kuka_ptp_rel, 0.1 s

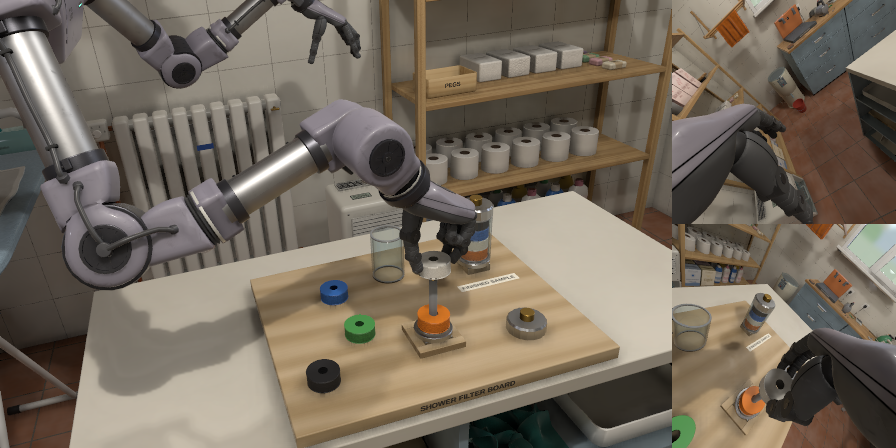R joints 6 23 106 30 -74 -8, 506 -354 166, 0 0 -100, 97 26 0, 41, tips 15 17 124, 23 74 126, 5 72 125, -12 43 55, -28 40 50. L joints 29 27 96 26 -87 3, 592 425 295, 0 0 -100, -100 0 0, 96, tips 15 12 123, 26 -105 124, 5 -106 125, -16 -106 122, -40 -102 103. Torso joints 793. Base. Camera 212 -986 593, 21 86 -47, 96 -28 -8

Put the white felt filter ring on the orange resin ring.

R: PTP_REL {A1 -0.08, A2 -0.14, A3 -0.26, A4 -0.09, A5 0.29, A6 -0.18}
R: GRIP(25.6)
